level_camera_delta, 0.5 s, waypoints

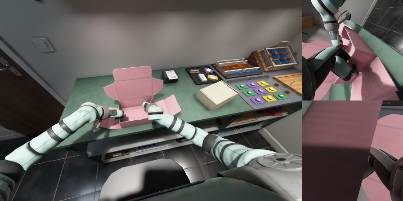R 1 545 417, 36 66 66, -88 1 47, 0, tips 12 32 91, 16 43 92, 5 38 52. L -178 543 315, 0 95 31, -95 9 -28, 0, tips 15 -30 90, 16 -42 90, 5 -38 52. Base. Head -11 47. Camera 591, 1 77 64, 100 -1 0

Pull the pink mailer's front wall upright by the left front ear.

R499500501532502483501t505516490i503486490m500499501 L500503500500500500501t502484491i503512491m500500500 B500500500 E500500
